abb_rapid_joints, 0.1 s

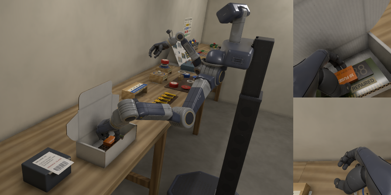R joints 45 64 -38 93 56 -85 51, 591 -221 1084, 18 59 -79, 95 -30 0, 30, tips 15 25 124, 24 69 125, 6 70 125, -10 40 66, -22 39 60. L joints 77 63 -20 43 58 -96 -50, 385 647 902, -1 -26 -96, -100 0 1, 36, tips 15 -20 124, 24 -71 126, 6 -71 125, -10 -42 56, -22 -42 51. Torso joints 539. Base. Camera -112 1450 1495, 37 -85 -38, -90 -43 9
T_ROB_R: MoveAbsJ [44.7,63.8,-38.4,93.1,55.9,-85.5,50.7], vmax, fine, tool0;
T_ROB_R: g_MoveTo 29.8;
T_ROB_R: Set_thumb [15.0,24.7,124.0];
T_ROB_R: Set_index [23.8,69.3,125.3];
T_ROB_R: Set_middle [6.0,69.6,125.2];
T_ROB_R: Set_ring [-9.9,40.2,65.9];
T_ROB_R: Set_little [-21.6,39.2,59.8];
T_ROB_L: MoveAbsJ [76.7,63.2,-20.2,43.3,57.7,-96.0,-50.2], vmax, fine, tool0;
T_ROB_L: g_MoveTo 36.2;
T_ROB_L: Set_thumb [15.0,-19.7,124.2];
T_ROB_L: Set_index [24.1,-70.7,125.8];
T_ROB_L: Set_middle [6.3,-71.1,125.3];
T_ROB_L: Set_ring [-10.3,-42.5,56.2];
T_ROB_L: Set_little [-22.0,-41.8,51.1];
Set_torso [538.9];
Set_base [0.0,0.0,0.0];

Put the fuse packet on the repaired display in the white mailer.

T_ROB_R: g_MoveTo 30.2;
T_ROB_R: Set_thumb [15.2,23.6,124.2];
T_ROB_R: Set_index [23.8,69.4,125.2];
T_ROB_R: Set_middle [5.9,69.8,125.2];
T_ROB_R: Set_ring [-10.6,40.2,65.8];
T_ROB_R: Set_little [-21.4,39.2,60.0];
T_ROB_L: MoveAbsJ [76.7,62.9,-20.2,43.3,57.6,-95.6,-50.5], vmax, fine, tool0;
T_ROB_L: g_MoveTo 38.9;
T_ROB_L: Set_thumb [15.0,-17.7,124.2];
T_ROB_L: Set_index [24.1,-72.7,125.8];
T_ROB_L: Set_middle [6.3,-73.1,125.3];
T_ROB_L: Set_ring [-10.4,-41.0,56.2];
T_ROB_L: Set_little [-21.5,-41.4,51.3];
Set_base [0.0,-0.2,0.0];
